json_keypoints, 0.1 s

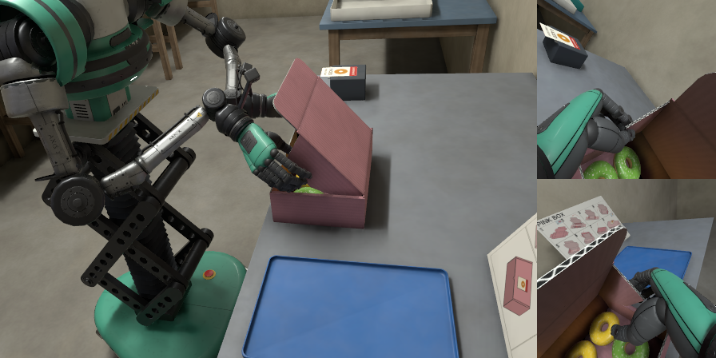R 513 -132 932, 74 25 -62, 32 -95 0, 56, tips 15 12 125, 21 83 125, 4 83 125, -13 80 122, -27 82 110. L 506 127 933, 93 -31 -20, -31 -95 1, 0, tips 14 -40 124, 21 -53 126, 4 -53 124, -11 -45 120, -27 -49 110. Base. Camera 694 -891 1442, -26 78 -56, 96 25 -10
{"right": {"points": [423.9, -161.2, 1007.4, 500.7, -95.4, 932.4, 525.0, -167.6, 932.6], "thumb": [14.8, 12.1, 124.6], "index": [21.0, 83.5, 124.9], "middle": [4.2, 83.1, 125.1], "ring": [-12.6, 80.2, 121.6], "little": [-27.3, 81.7, 109.7]}, "left": {"points": [394.7, 164.0, 957.1, 503.3, 117.7, 933.2, 509.5, 136.7, 933.0], "thumb": [14.4, -39.7, 123.6], "index": [21.3, -52.7, 126.4], "middle": [3.6, -52.8, 124.2], "ring": [-11.4, -45.3, 119.6], "little": [-27.4, -49.3, 109.6]}, "base": [0.0, 0.0, 0.000]}

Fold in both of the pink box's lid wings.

{"right": {"points": [424.2, -161.6, 1007.1, 501.4, -97.2, 932.1, 524.7, -166.6, 932.2], "thumb": [15.0, 13.3, 124.7], "index": [20.6, 80.7, 125.6], "middle": [4.2, 81.2, 125.1], "ring": [-12.7, 81.2, 121.6], "little": [-27.0, 82.5, 109.6]}, "left": {"points": [396.4, 162.7, 956.1, 504.1, 114.9, 931.3, 510.6, 133.8, 931.1], "thumb": [19.0, -73.7, 105.3], "index": [18.3, -24.4, 111.5], "middle": [4.8, -45.4, 120.3], "ring": [-11.4, -45.2, 119.6], "little": [-27.5, -49.9, 109.6]}, "base": [-0.2, -0.2, 0.000]}
